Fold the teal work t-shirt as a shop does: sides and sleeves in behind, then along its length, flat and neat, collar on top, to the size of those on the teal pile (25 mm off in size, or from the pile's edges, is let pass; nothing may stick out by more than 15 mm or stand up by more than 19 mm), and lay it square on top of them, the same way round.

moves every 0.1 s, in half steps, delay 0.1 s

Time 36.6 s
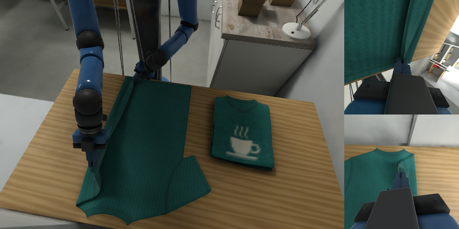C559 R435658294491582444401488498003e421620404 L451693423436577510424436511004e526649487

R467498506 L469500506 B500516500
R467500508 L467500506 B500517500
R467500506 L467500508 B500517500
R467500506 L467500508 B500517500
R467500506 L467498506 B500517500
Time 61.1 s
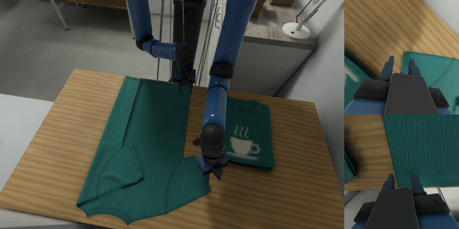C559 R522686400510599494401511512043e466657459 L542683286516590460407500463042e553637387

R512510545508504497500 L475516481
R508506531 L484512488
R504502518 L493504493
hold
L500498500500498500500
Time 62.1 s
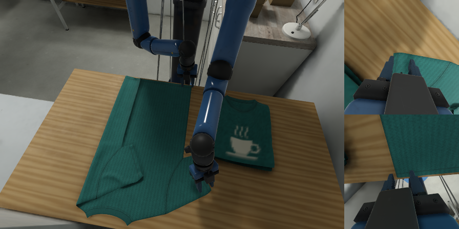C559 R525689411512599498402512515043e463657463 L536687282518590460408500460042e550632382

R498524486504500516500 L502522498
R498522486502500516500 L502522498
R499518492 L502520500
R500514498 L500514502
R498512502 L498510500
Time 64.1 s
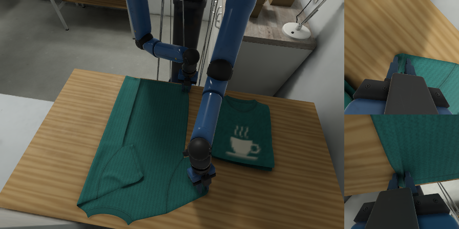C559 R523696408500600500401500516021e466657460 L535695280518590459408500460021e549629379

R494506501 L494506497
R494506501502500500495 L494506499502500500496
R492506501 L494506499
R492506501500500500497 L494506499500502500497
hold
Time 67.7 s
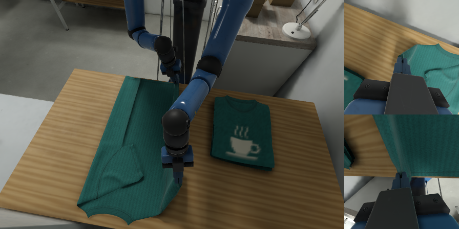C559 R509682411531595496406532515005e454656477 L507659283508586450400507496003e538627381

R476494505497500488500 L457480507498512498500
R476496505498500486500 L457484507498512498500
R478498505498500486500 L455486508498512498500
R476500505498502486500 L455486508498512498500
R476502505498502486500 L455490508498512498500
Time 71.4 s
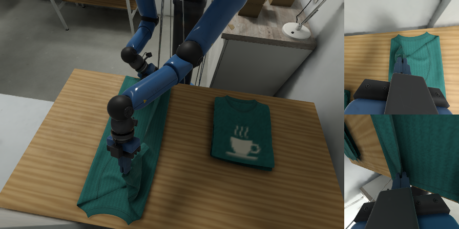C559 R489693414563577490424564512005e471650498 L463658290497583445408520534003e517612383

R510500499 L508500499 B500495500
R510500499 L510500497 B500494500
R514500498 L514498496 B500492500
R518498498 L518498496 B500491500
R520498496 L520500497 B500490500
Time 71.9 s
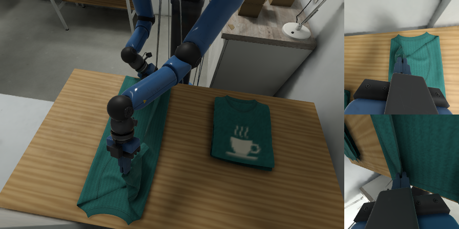C559 R489693415563577490424564512005e466650499 L463657290497583445408520534003e516614383

R522500495 L522500497 B500489500
R524500495 L522500495 B500488500
R524500495 L524500495 B500488500
R526500495 L528500495 B500487500
R528498496 L530498494 B500485501
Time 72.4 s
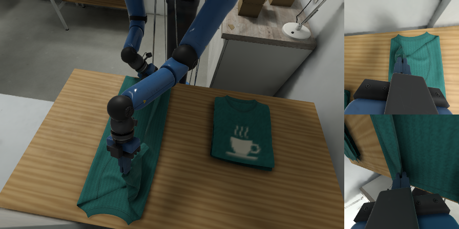C559 R489693414563577490424564512005e455650500 L463658290497583445408520534003e514618385

R530498494 L530500494 B500484501
R530500494 L530500494 B500484500
R530500494 L530500494 B500484500
R531498494 L531500494 B500484500
R533498494 L533500494 B500484500
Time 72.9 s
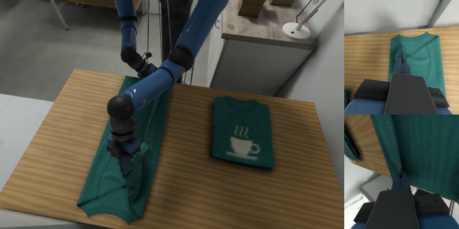C559 R489693414563577490424564512005e441651499 L463658290497583445408520534003e510622387

R531500494 L531498494 B500484500
R531500494 L531498494 B500483500
R531500494 L531500494 B500483500
R530498494 L530500494 B500484500
R530498494 L530500494 B500485500
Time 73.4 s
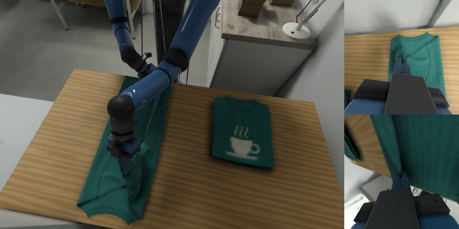C559 R489693414563577490424564512005e427653496 L463658290497583445408520534003e506626389

R530500494 L531500494 B500485500
R528500496 L530498494 B500486501
R526498497 L526498495 B500487501
R524498495 L524500495 B500487500
R522500495 L522500495 B500488500
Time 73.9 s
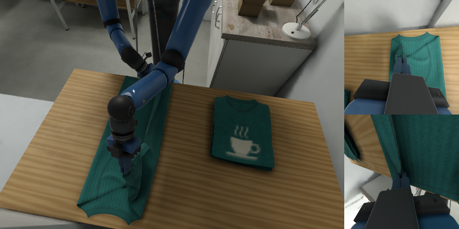C559 R489693415563577490424564512005e418654492 L463658290497583445408520534003e502628390

R520500497 L520500497 B500489500
R520498497 L520500497 B500491500
R518500498 L518498498 B500492500
R514500498 L514498496 B500493500
R510500499 L510500497 B500494500
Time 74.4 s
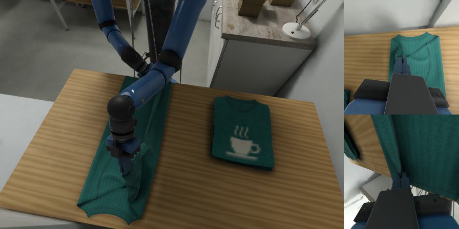C559 R489693415563577490424564512005e412655489 L463658290497583445408520534003e499629391

R508500499 L508500499 B500496500
R506498499 B500497500
R504498499 L504498499
hold
hold
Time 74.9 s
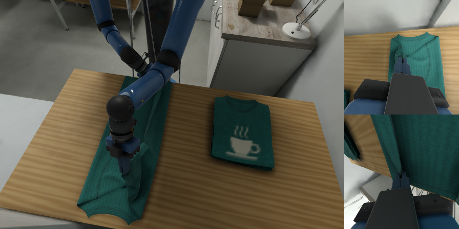C559 R488693415563577490424564512005e410655489 L463658290497583445408520534003e498630392

hold
hold
hold
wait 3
L494502503500502498500
L488506503499504496500
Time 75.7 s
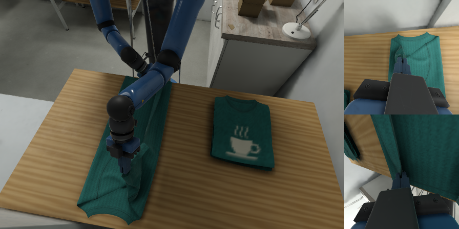C559 R489693415563577490424564512005e410655489 L463658290497583445408520534003e498630392

L482508504499504496500
L478510505499506494500
L472516505499508492500
L467520506497510490500
L465524506497510490500
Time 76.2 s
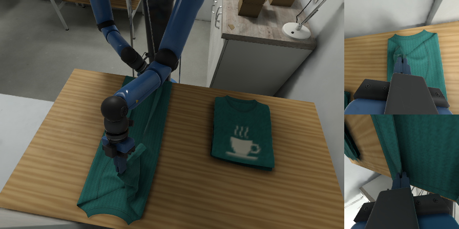C559 R489693415563577490424564512005e410655489 L458661291499583444411525538003e495629392

L465526506497510490500
L469528506497510490500
L469532506497512490500
L470534506495512491500
L470534506495510491500
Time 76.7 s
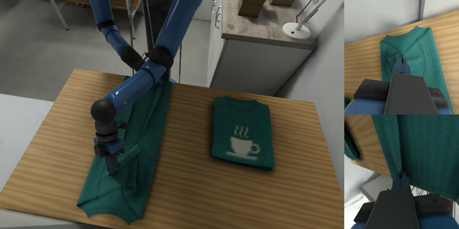C559 R489693415563577490424564512005e410655489 L449668292501581442418534546003e491627394

L474536505495510489500
L476536505497510488500
L479538507497510490500
L480540504495512491500
L482540504495512491500
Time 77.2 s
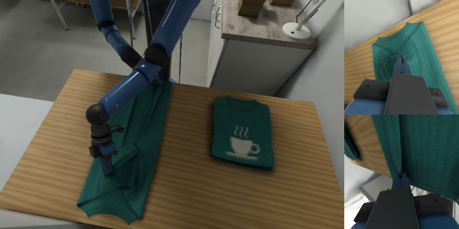C559 R489693415563577490424564512005e410655489 L442679294504579438427544552003e486625394

L486538504495510493500
L490534503495508495500
L494528503495506495500
L496520502497504494500
L496514502499504496500
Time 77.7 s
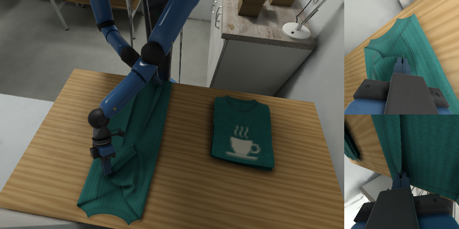C559 R489693415563577490424564512005e410655489 L438689294504575434435552555003e483622394

hold
L500502500
hold
hold
R500500500500500500506 L500500500500500500512
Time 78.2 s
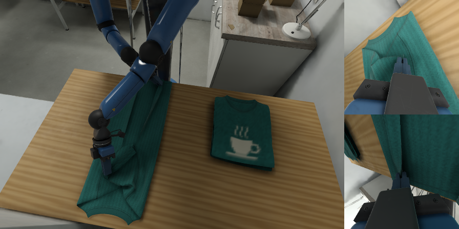C559 R489693415563577490424564512005e410655489 L438691295504575434436553556003e482621393

hold
hold
hold
hold
hold
R500498500500500500507 L502498500500500500511
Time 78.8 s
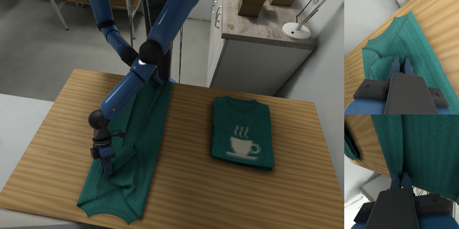C559 R489693415563577490424564512011e410655489 L438691295504575434436553556015e482620393

R502496500 L504496498
R506496499500500500507 L507494495500500500511
R508496499 L507494493
R506494499500500500507 L507494493500500500511
R506494499 L507492493
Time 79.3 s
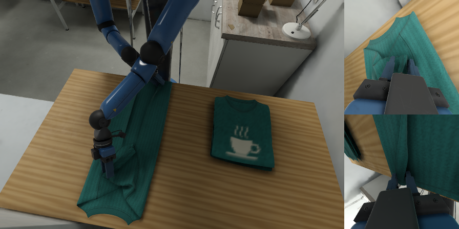C559 R490692414563577490424564512025e411655488 L439690294504575434436553556037e483621393

R506496501 L509494493
R506496501 L509494493
R504494499 L507492495
R500496500501500504500 L506496499502500502500
R494500501501500508497 L502500504505500505500
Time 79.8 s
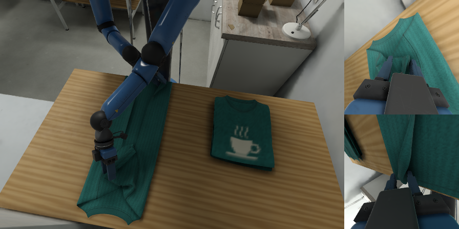C559 R491690414563577490424564512032e411656487 L441688292504575434436553556048e484622392

R486502502502500514497 L503500508509500509500
R480502503502500518500 L504502514511500511500
R480502503503500520500 L506504517514500514500
R478502505503500522500 L508504519518502516500
R474500505504500518500 L511504521520502518500
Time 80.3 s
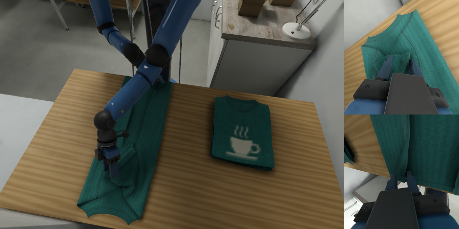C559 R487691415553585492416553513029e412656484 L442689294497581441432542561048e488626394

R474500505504500514500 L511504523521502520500
R474500505501500510500 L513504527520502518500
R474500503501500508500 L515502526520502514500
R474500503501500510500 L522504528520502512500
R476498505501500510500 L526504527517504510500
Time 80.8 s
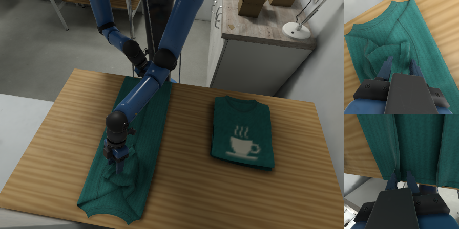C559 R480691416542591494410542514029e412656484 L446690301482589458429518568048e495631395

R476496505499498508500 L526506529517504510500
R478496501497496506500 L520504528519502510500
R480494501495496505500 L507504527517502508500
R482490500495496505503 L493502525513500508500
R482486498495496505500 L479500527511500509500
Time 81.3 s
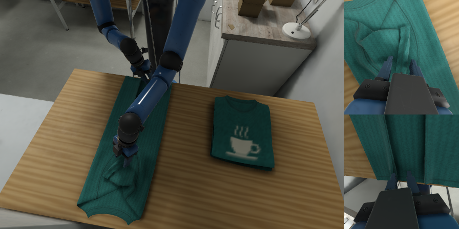C559 R474690417535593493407536512029e411656486 L451691309473593474430500571048e501635396

R482486498495498505504 L471500526509500509500
R482484498495498507500 L469500526505500507500
R482482498495496507500 L471500526502500504500
R483478496495496505500 L471500526
R485478496497496504503 L469500526500500498500
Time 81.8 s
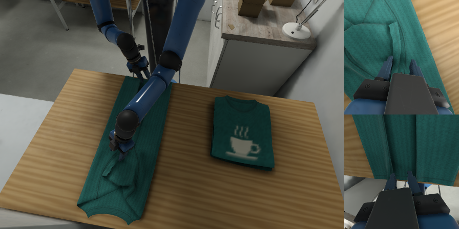C559 R469686416531594489405532507033e411655487 L444691316467592480430490571048e500636399

R485476496497496504500 L469500526
R487478496495496505500 L471500526498500498500
R491482495 L477500523
R496486497498498502500 L483500522
R498492498 L493498521500498498500
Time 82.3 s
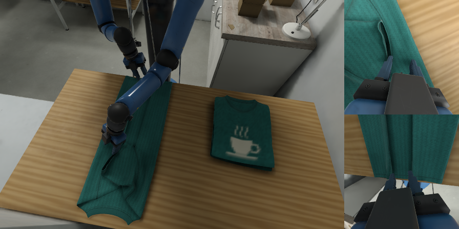C559 R465680415528595486404529502036e412656487 L436691323468592479430492570048e497638403

L501496520499496496500
L504494518499494496500
L504492518501492496500
L504486518501492496500
L506482517501492496500
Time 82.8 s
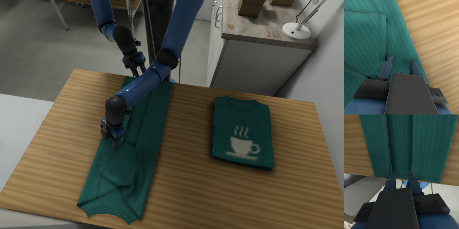C559 R465679415528595486404528502036e412656486 L436690328472593477426494567048e497641407

L508480517501492496500
L510476517501492496500
L510472519501492496500
L510470519501492496500
L512468517503492496500
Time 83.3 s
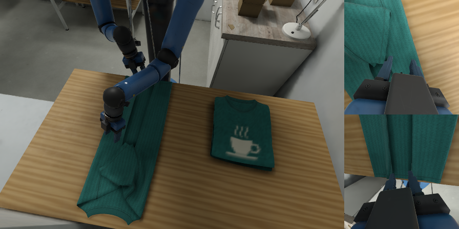C559 R465679415528595486404528502036e412656486 L438684333478595476421497561048e497643410

L514466516503492496500
L516464514501492496500
L518464514501492496500
L516466512501492496500
L513472508
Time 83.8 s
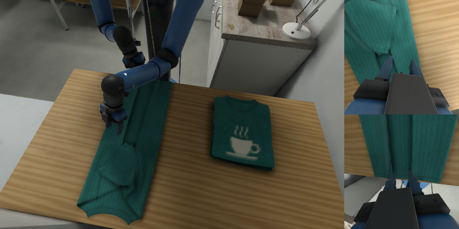C559 R465679415528595486404528502036e412656486 L442674337483596476416499555048e498643412

L511480505500496498500
L509486505
L504492503
hold
hold
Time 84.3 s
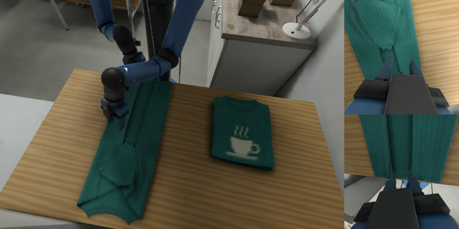C559 R465679415528595486404528502036e412656486 L445669339485596476415500552048e498644412

hold
R508500501500500500497 L506500501
R516500500502498500500 L514502502500502500500
R524500499504496499500 L522504501
R530502500504496498500 L529504502500504500500
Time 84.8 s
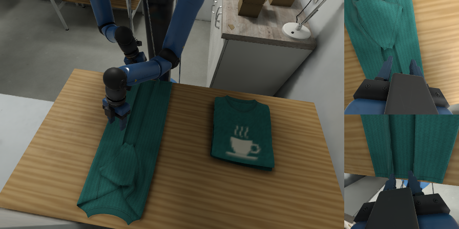C559 R467679415528595487404528501036e412656485 L447670339485596476415500553048e499644412

R538504501506496497500 L537506505500506500500
R543506503506494497482 L543506509500506500500
R545510502505492495500 L548508510498506500500
R544514500507492495490 L548508510498508500500
R542514501507494495500 L548508512500508500500
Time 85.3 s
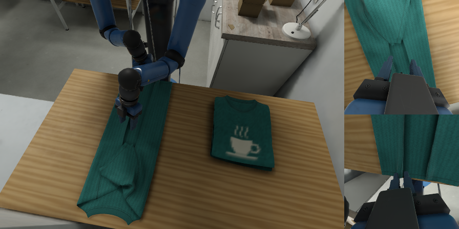C559 R478681415531595494405531497008e416657478 L458671341483596476418500557048e505648416

R540516501508494497493 L548508512500508500500
R536518501508492497500 L546510514498508502500
R534522500508492497500 L548510514498506502500
R532530500504490499500 L546510516498506500500
R530536500500488502500 L545510519500508500500
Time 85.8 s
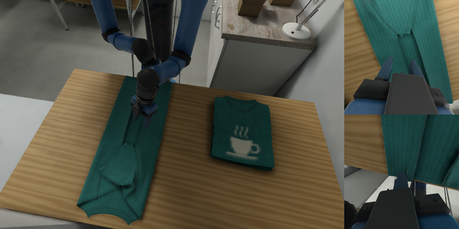C559 R488687415533594503406533493000e420657472 L471674345480595476422500563048e513652423

R518532500499488504500 L545508519500510498500
R500522502499490504500 L547508518500510498500
R476510505 L549512520500512498500
R455504510500496502500 L551512522499512496500
R447502513499494504500 L551510524498512496500
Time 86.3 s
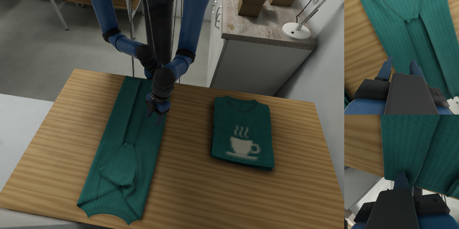C559 R488693416530595505406531485000e421657471 L484677350479595478429501571048e519655430

R449500510499492508500 L550510526499514496497
R453500510499488508500 L548512528499514496500
R459500507497486508510 L544512529499512496500
R463496507495480507509 L538512531499512496497
R467492506493476505513 L531510534499514496500
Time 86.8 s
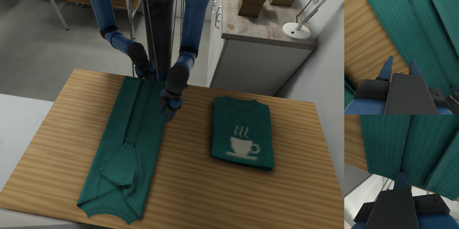C559 R475693418524597506407524474000e416657477 L497680358480596479439504579045e524657440

R470488506491474505500 L521510538499516496500
R474484505491472505520 L513510541499518494500
R476484503491472505500 L508512545499522494500
R476484503493474505506 L506512548499524494500
R476484503493474505500 L504512550499524494500
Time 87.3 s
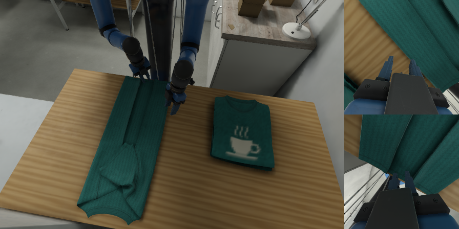C559 R468690419518598503416517449026e414657481 L501683369480596482454507589045e527657450

R478486503490472503505 L503512554499524492500
R478492503490472503500 L501510554501526492500
R476496503493474505500 L501508554501526494500
R474498503493474505500 L501508552499524494500
R476500505493472505505 L498508551499522494500
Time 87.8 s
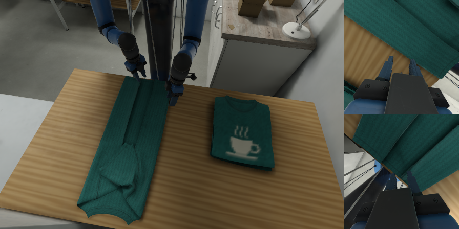C559 R461687420514599499431509428031e413656484 L502686384483598486477510597045e530657463

R476500505495472505500 L496506551501520494500
R476500503494472503503 L494506551501518496500
R476500503492472503500 L492504549501518496500
R476502505493472505500 L490504550503516496500
R476502505493474505500 L486504550504516498500
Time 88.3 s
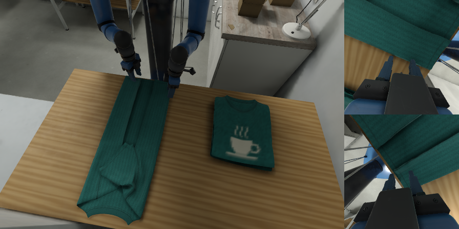C559 R454687421512599496453502412039e411655489 L500687397486598490496510599045e535654474

R476502503492474503505 L484504550502516498500
R478502503494474503500 L484504548502516498500
R480504503494476503500 L485504544502514498500
R482504502494480503500 L484502536502512498500
R486502502496482502500 L486500530502510498500
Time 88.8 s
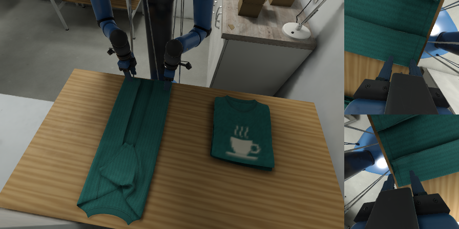C559 R448688422510599493476496403044e409654495 L496689410488599493510508599045e544651480

R490502501496486502500 L489500524502508498500
R492502501498492502503 L494500517
L497500508502502500500
hold
R500500500498500500500
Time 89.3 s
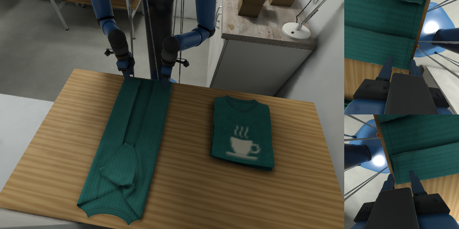C559 R446689422509599492484494401047e409653497 L494689415489599495515507599045e549650479

hold
hold
hold
R500508498505500505500 L500508500501500494500
R499518496507500511500 L500518498500500488500
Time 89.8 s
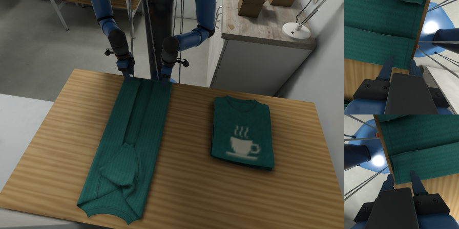C559 R446689423509599492484493401047e409653497 L494689415489599495515506599045e549650479

R499522496506500513500 L500522498502500486500
R499522496505500511500 L500522498502500488500
R500518498 L500518498501500492500
R500514500 L500514500
R500510500500500502500 L500510502
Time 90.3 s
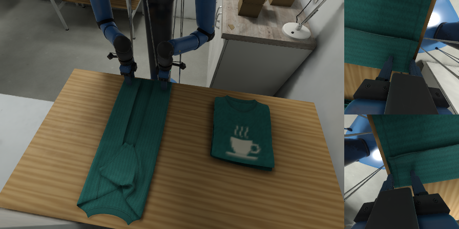C559 R446694422500600496485496401047e410654492 L494694414500600497516503599045e548652474

R500508500500500502497 L500508500
R500508500500500500496 L500508500
R500508500500500500509 L500508500
hold
R500508500500500500497 L500508500500500500497
